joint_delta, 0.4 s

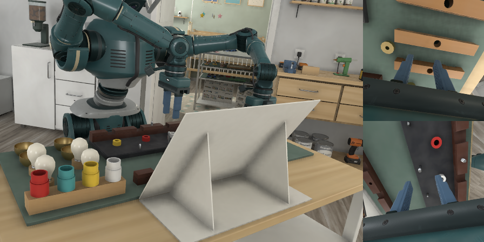R joints 124 10 -121 98 -56 66 -18, 414 -9 133, -1 0 -100, -100 1 1, 46. L joints 112 53 -125 93 -77 73 30, 490 323 64, 0 0 -100, 6 100 0, 41. Torso joints 315. Base. Camera 1290 -630 444, -76 58 -30, 58 81 10

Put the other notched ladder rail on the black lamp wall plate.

R392441498236490568348500 B500500500
